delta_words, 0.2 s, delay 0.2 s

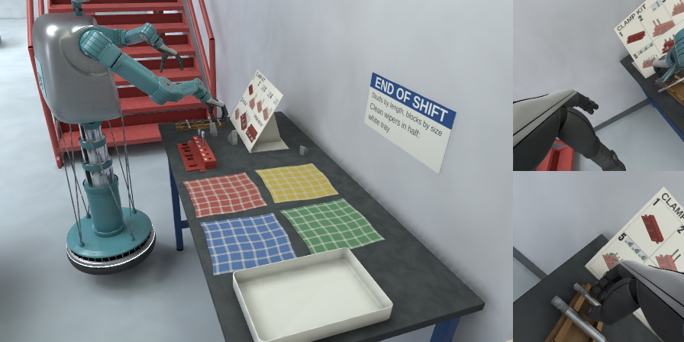R -184 805 1984, 5 100 2, 95 -5 30, 22, tips 15 28 124, 21 65 125, 4 65 125. L -439 585 2132, 0 100 0, -84 0 -55, 96, tips 15 12 123, 21 -106 124, 4 -106 125. Base. Camera 834, 1 49 87, 100 -2 0

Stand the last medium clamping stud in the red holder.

R down 5 tipaway 0 open 1t499500500i500500500m500500500
